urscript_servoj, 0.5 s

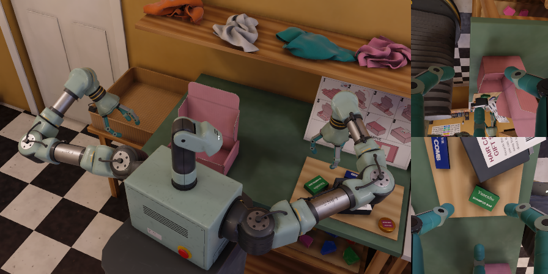R joints 95 40 -77 86 143 -135 -59, 545 -252 174, 0 0 -100, -91 40 0, 81, tips 0 -49 147, 42 24 147, -42 24 146. L joints 129 110 -101 116 161 -119 -79, 272 441 177, 23 -54 -81, 76 62 -20, 82, tips 0 49 147, 42 -24 147, -43 -25 147. Torso joints 238. Base. Camera -558 -426 1237, 61 38 -69, 54 -84 2
servoj([1.6502, 0.6912, -1.3435, 1.4979, 2.4896, -2.3542, -1.0281]) # right
rq_move(109) # right
set_thumb([0.000, -0.049, 0.147]) # right
set_index([0.042, 0.024, 0.147]) # right
set_middle([-0.042, 0.024, 0.146]) # right
servoj([2.2483, 1.9192, -1.7708, 2.0252, 2.8114, -2.0854, -1.3873]) # left
rq_move(108) # left
set_thumb([0.000, 0.049, 0.147]) # left
set_index([0.042, -0.024, 0.147]) # left
set_middle([-0.043, -0.025, 0.147]) # left
set_torso([0.238])
set_base([0.000, 0.000, 0.0000])

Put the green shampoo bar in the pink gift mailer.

servoj([1.4843, 0.6984, -1.2744, 1.5324, 2.3148, -2.2741, -1.1187]) # right
rq_move(140) # right
set_thumb([0.000, -0.043, 0.146]) # right
set_index([0.036, 0.021, 0.146]) # right
set_middle([-0.036, 0.020, 0.146]) # right
set_index([0.043, -0.024, 0.146]) # left
set_base([0.000, 0.000, -0.0001])
